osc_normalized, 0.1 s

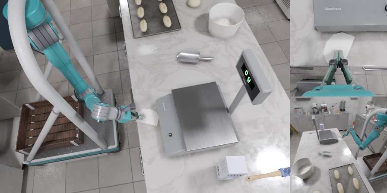R 679 -355 922, 72 3 -70, 4 -100 0, 0. Camera 737 -788 1930, -2 48 -88, 98 -15 -10

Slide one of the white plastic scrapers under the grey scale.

[0.027, -0.085, 0.000, 0.000, 0.000, 0.000, 1.00]
